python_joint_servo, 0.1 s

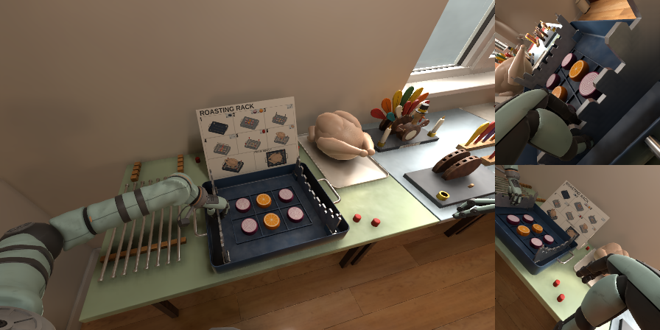R joints 16 67 10 105 124 -93 9, 440 -367 252, -5 19 -98, 77 64 9, 80, tips 12 -7 104, 17 85 105, 3 85 106. L joints 30 60 -40 104 86 -55 -9, 458 228 51, 6 3 -100, -52 86 0, 1, tips 13 -27 104, 18 -40 104, 4 -41 104. Torso joints 257. Base. Head 16 37. Camera 134 23 629, 70 22 -68, 27 -96 -3
right.servo_j([0.283, 1.178, 0.178, 1.828, 2.166, -1.624, 0.159])
right.gripper.move(0.080)
right.move_thumb(0.012, -0.007, 0.104)
right.move_index(0.017, 0.085, 0.105)
right.move_middle(0.003, 0.085, 0.106)
left.servo_j([0.529, 1.043, -0.698, 1.822, 1.500, -0.968, -0.162])
left.gripper.move(0.001)
left.move_thumb(0.013, -0.027, 0.104)
left.move_index(0.018, -0.040, 0.104)
left.move_middle(0.004, -0.041, 0.104)
torso.move(0.257)
base.move(0.000, 0.000, 0.000)
head.move(0.276, 0.643)

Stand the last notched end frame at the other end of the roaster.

right.servo_j([0.284, 1.177, 0.177, 1.828, 2.165, -1.624, 0.159])
right.move_thumb(0.012, -0.007, 0.105)
left.servo_j([0.520, 1.035, -0.702, 1.822, 1.460, -0.958, -0.159])
left.gripper.move(0.000)
left.move_thumb(0.018, -0.048, 0.096)
left.move_index(0.016, -0.026, 0.097)
left.move_middle(0.004, -0.035, 0.100)
